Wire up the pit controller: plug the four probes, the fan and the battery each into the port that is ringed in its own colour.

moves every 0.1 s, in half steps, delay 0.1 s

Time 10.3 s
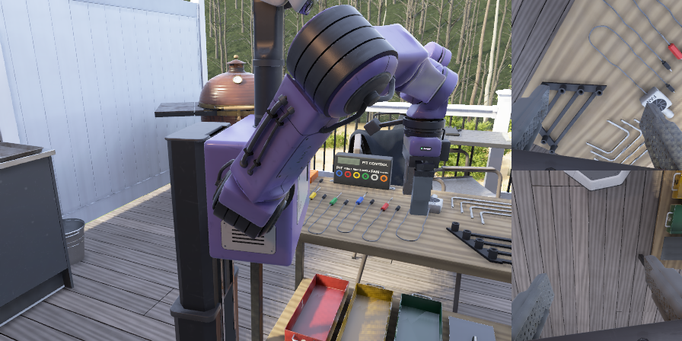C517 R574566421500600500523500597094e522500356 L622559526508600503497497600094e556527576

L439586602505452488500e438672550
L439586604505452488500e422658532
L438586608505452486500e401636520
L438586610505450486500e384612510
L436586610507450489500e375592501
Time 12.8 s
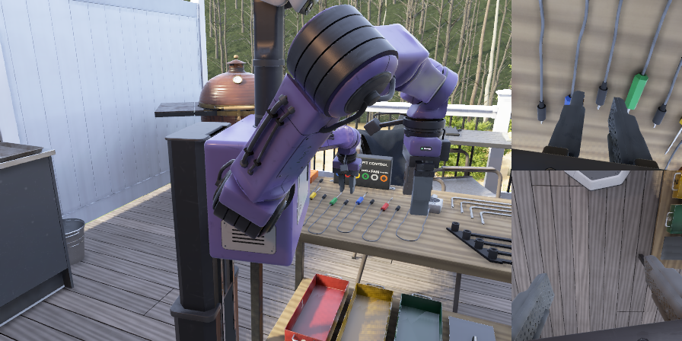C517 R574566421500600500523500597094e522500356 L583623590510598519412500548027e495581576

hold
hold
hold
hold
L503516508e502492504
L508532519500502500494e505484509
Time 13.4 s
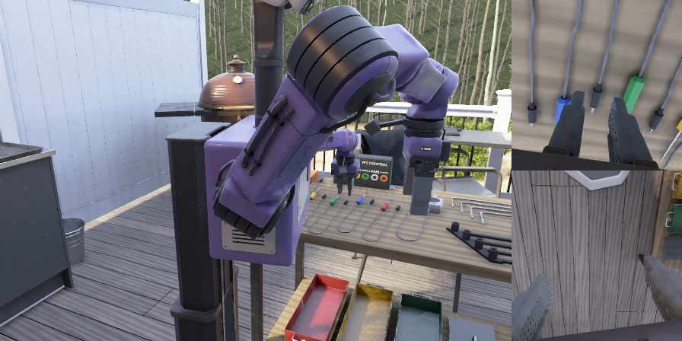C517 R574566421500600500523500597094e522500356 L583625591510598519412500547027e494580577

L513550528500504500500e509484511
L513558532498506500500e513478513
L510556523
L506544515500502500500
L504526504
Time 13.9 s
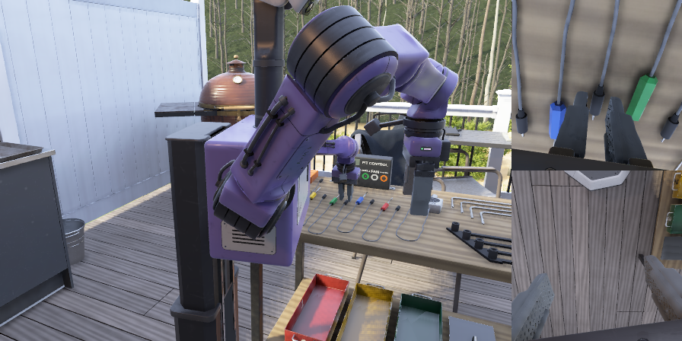C517 R574566421500600500523500597094e522500356 L585634596510598518413500549021e495576579

L502512500
hold
L500500500500500500479
hold
hold
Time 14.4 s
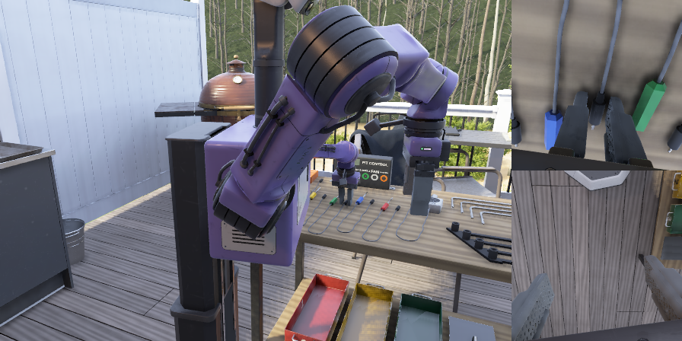C517 R574566421500600500523500597094e522500356 L585637596510598518413500549012e496576579

hold
hold
L498500500
hold
hold
L500500500
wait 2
L500480500
L502458504
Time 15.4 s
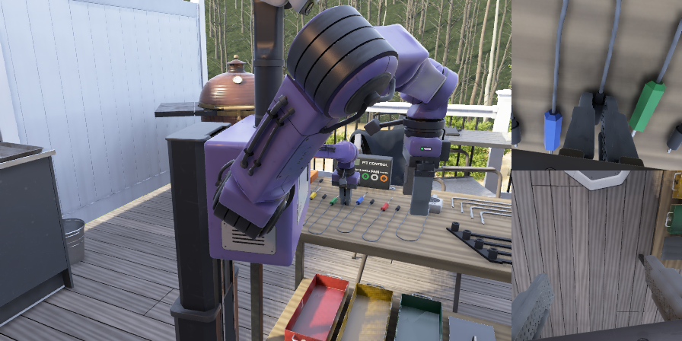C517 R574566421500600500523500597094e522500356 L585637596510598518413500549011e496576579

L514432520
L528420537e528484517
L548430563500498500500
L562450583500496500500
L572474598500494500500
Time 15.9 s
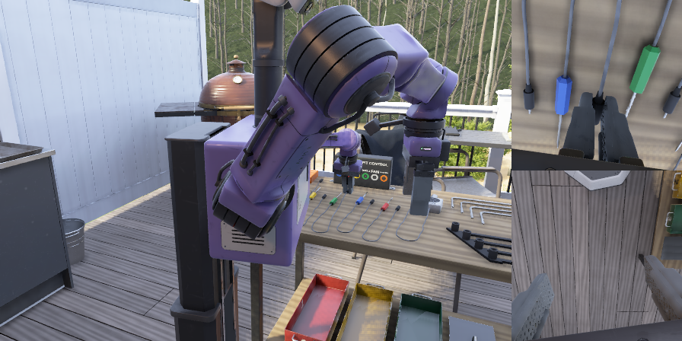C517 R574566420500600500523500597094e522500356 L588625601510598518413500549011e500573582

L578486603500492500500
L577490605502492498500e598482522
L578494601502492498500e599480516
L568506596502492498500
L557520584
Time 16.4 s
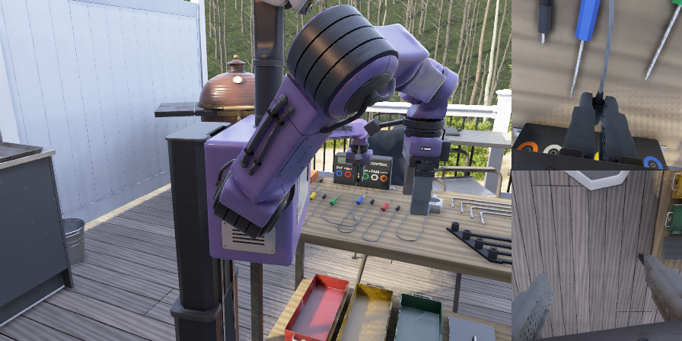C517 R574566421500600500523500597094e522500356 L604622621509598518410500544011e518569587

L541526571
L529524553
L515514534
hold
hold
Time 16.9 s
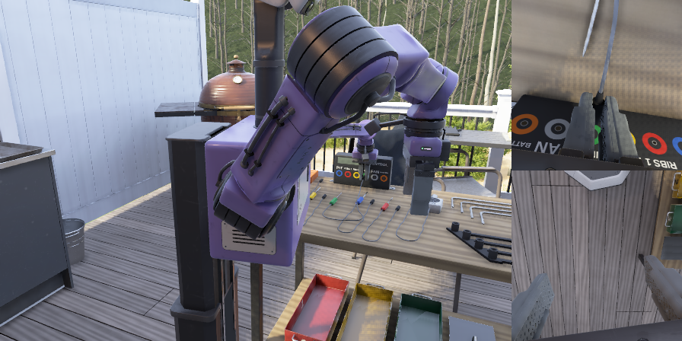C517 R574566421500600500523500597094e522500356 L612625635509598518409500542011e533564588

hold
hold
L500502500
L502502504
L503502506502500500500
L505500511
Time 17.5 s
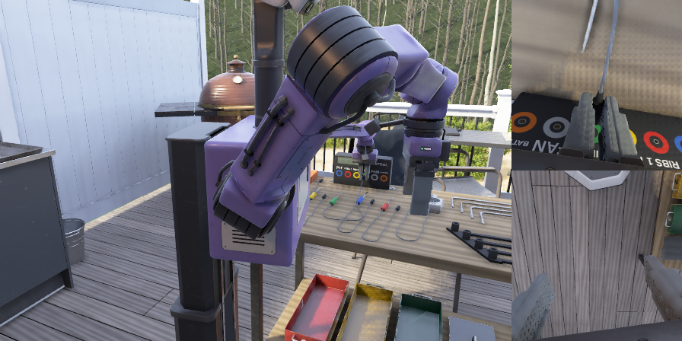C517 R574566421500600500523500597094e522500356 L613626636509598518409500542011e533564588

L507500511
L507500513
L507498513
L506498515
L508498517
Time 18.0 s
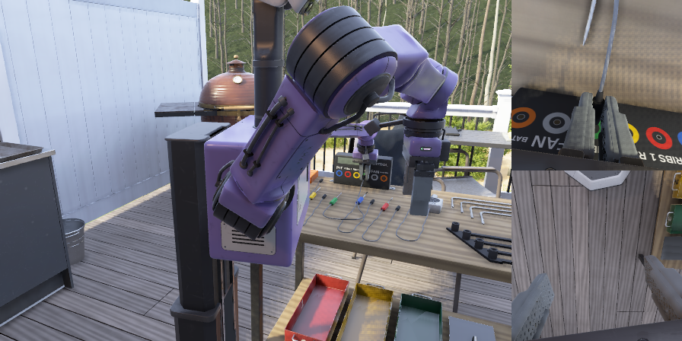C517 R574566420500600500523500597094e522500356 L613626638509598519409500542011e536563588

L508500517502500498500
L510500519
L512500521
L512500521
hold
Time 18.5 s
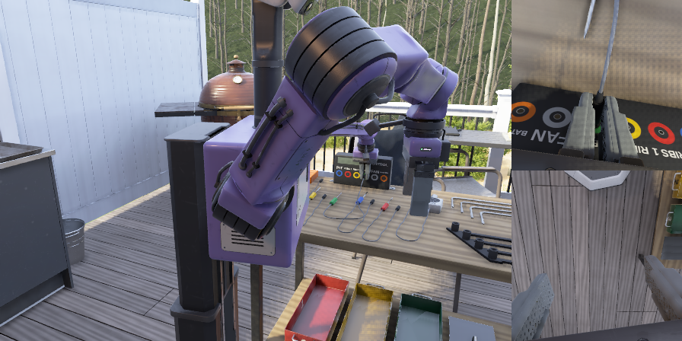C517 R573566420500600500523500597094e522500356 L614626640508598518409500542011e539562587

hold
hold
L504502504
L500502498502500498500
hold
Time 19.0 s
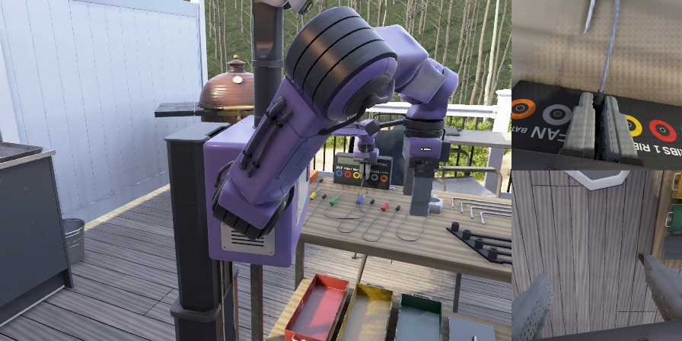C517 R574566420500600500523500597094e522500356 L614626640508598519409500542011e539561587

hold
L498500498
hold
hold
hold
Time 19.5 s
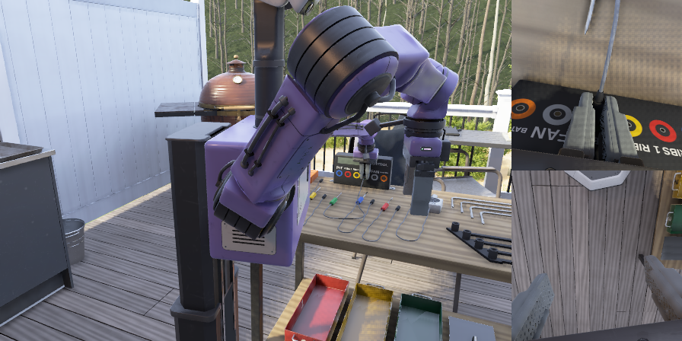C517 R574567421500600500523500597094e522500356 L614626640509598519409500542011e537562588

L498500498500500500516
hold
hold
hold
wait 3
L500500498
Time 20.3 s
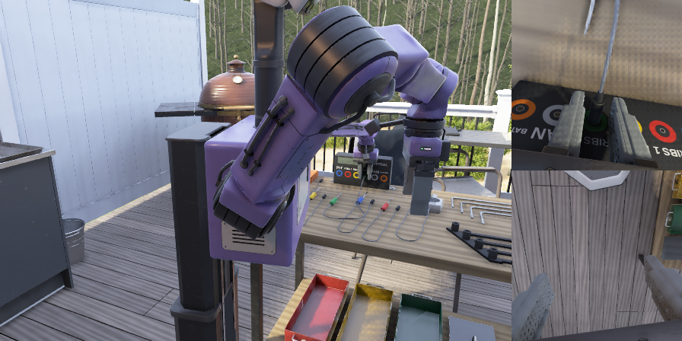C517 R574566421500600500523500597094e522500356 L614626640509598520409500542027e537562588

L496490496
L493472489
L470460477
L442456462
L411468448500498500500
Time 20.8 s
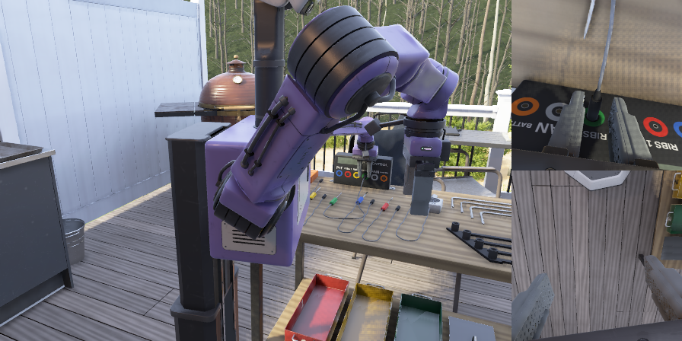C517 R574567421500600500523500597094e522500356 L612622638509598519409500542027e534563588

L392482438e377552487
L385496432500496502500
L385504428498496502500
L385508426498496502500
L385510426498496502500e380524453
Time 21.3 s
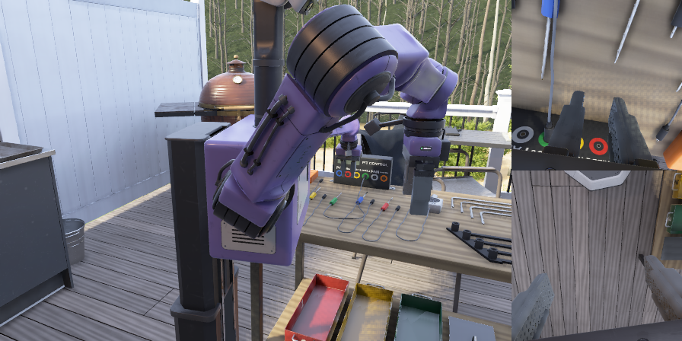C517 R574566421500600500523500597094e522500356 L591619625509598520409500540027e510573585

L387516428
L391524428e387504442
L404530438e394446455
L423530450e422372478
L449522467e454350495
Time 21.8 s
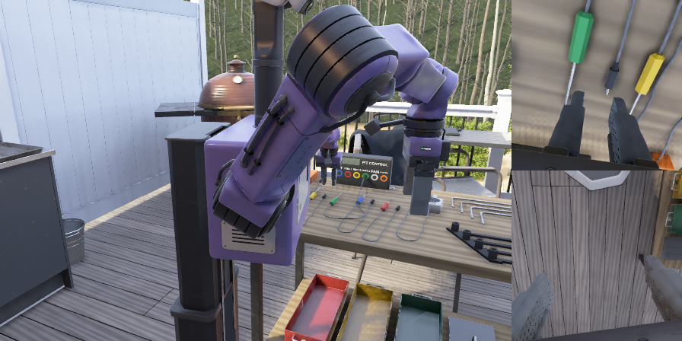C517 R574566421500600500523500597094e522500356 L569623611508598520408500539027e487574575

L472512481e484386502
hold
L498502498
hold
hold
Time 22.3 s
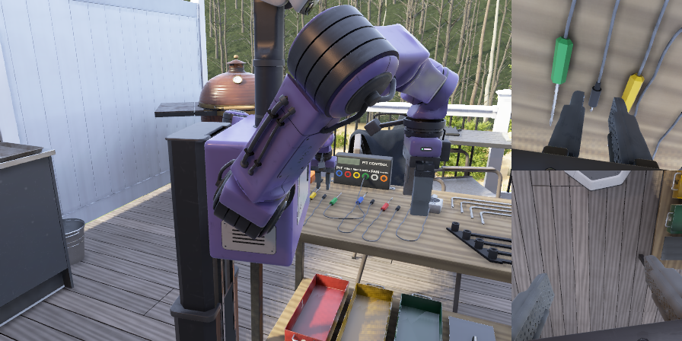C517 R574567421500600500523500597094e522500356 L565625608508598519408500539027e481555574

L503516508
L506530517500502500494
L509550525e519508514
L511558527500504500500e528496519
L510554521e526490517
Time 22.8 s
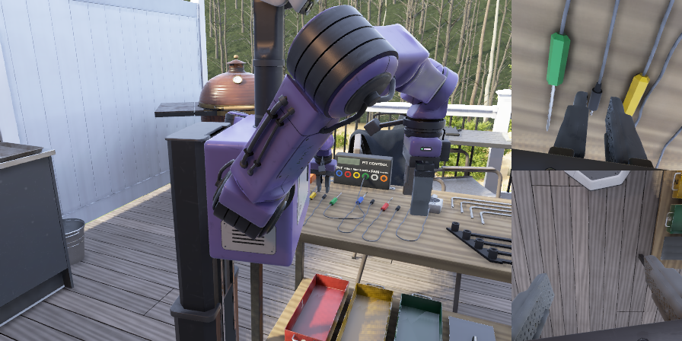C517 R574566421500600500523500597094e522500356 L566630610508598519408500540021e483556575

L505542513e521488514
L502526504e511492507
Le502496502
hold
L500500500500500498479
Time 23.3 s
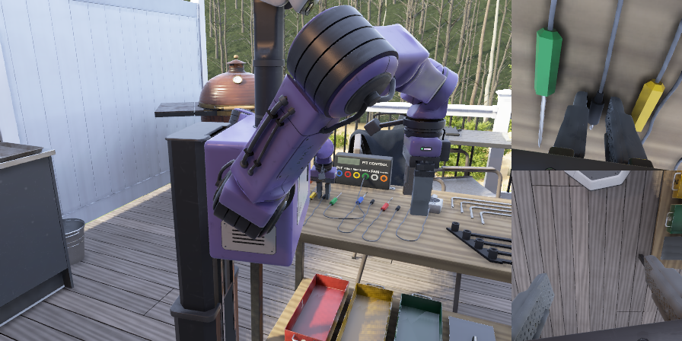C517 R574566421500600500523500597094e522500356 L566637613508598519409500541021e487554578

hold
hold
hold
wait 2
L500478500
L502454502
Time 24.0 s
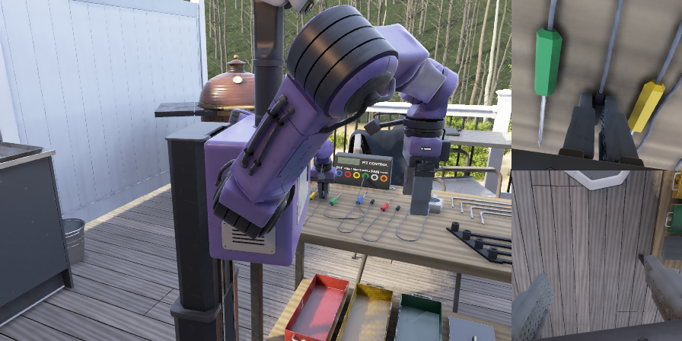C517 R574566421500600500523500597094e522500356 L566637613509598519409501541012e486555578

L517424512
L535408526
L564416543
L587438555e580494541
L606464565e604508547
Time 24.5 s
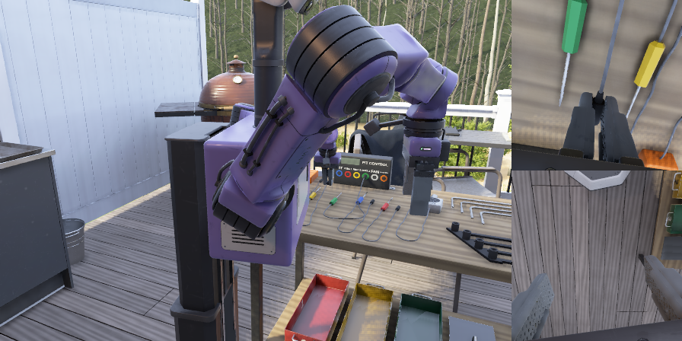C517 R574566420500600500523500597094e522500356 L572622617509598519409501541012e489550579

L613480568500502500500e614516544
L615488568e619516537
L611496568e624518529
L594516562
L570536558
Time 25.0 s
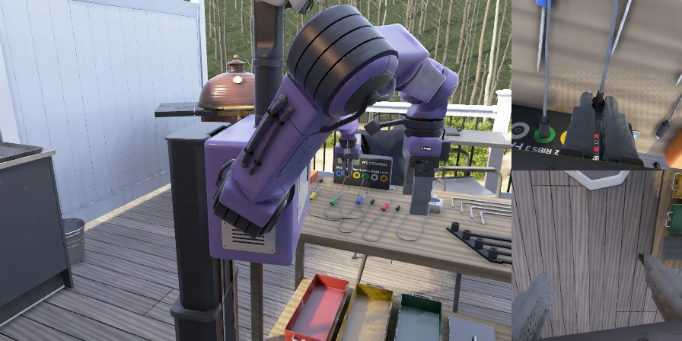C517 R574566421500600500523500597094e522500356 L595619631509598518409500542012e512552588

L545544549
L528538543
L515524530
hold
hold
